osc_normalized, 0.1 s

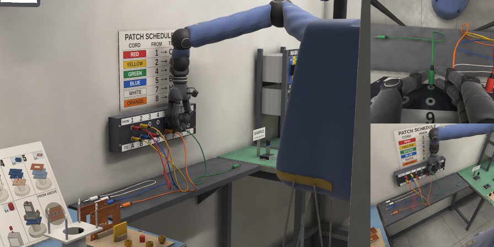R 813 -217 1034, 0 0 -100, 0 100 0, 16, tips 0 -21 176, 15 17 177, -15 17 177. Base. Camera -635 1636 1481, 60 -78 -18, -79 -61 0

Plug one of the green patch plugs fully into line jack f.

[-0.019, -0.001, -0.006, 0.000, 0.000, 0.000, 0.73, 0.000, 0.007, 0.006, 0.000, 0.000, 0.000, 0.000, 0.000, 0.000, 0.000, 0.000, 0.000]
